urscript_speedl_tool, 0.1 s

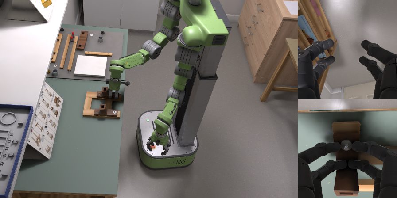R -71 1547 1348, -6 100 2, 0 2 -100, 18, tips 19 -18 131, 18 16 131, -18 9 130, -18 -9 130. L 202 1540 968, 1 100 0, 94 -1 -33, 50, tips 18 33 146, 18 -33 147, -18 -33 147, -18 33 147. Base. Camera 1579, 7 76 65, 100 -10 0

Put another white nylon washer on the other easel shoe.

speedl(in_tool([0.000, 0.000, 0.000, 0.00, 0.00, 0.00]), a=5) # right
rq_move(187) # right
set_thumb([0.000, -0.011, 0.005]) # right
set_index([0.000, 0.020, 0.000]) # right
set_middle([0.000, 0.042, 0.005]) # right
set_ring([0.000, -0.037, 0.005]) # right
speedl(in_tool([0.000, 0.000, 0.000, 0.00, 0.00, 0.00]), a=5) # left
rq_move(153) # left
set_thumb([0.000, 0.000, 0.000]) # left
set_index([0.000, 0.000, 0.000]) # left
set_middle([0.000, 0.000, 0.000]) # left
set_ring([0.000, 0.000, 0.000]) # left
set_base([0.000, 0.000, 0.00])
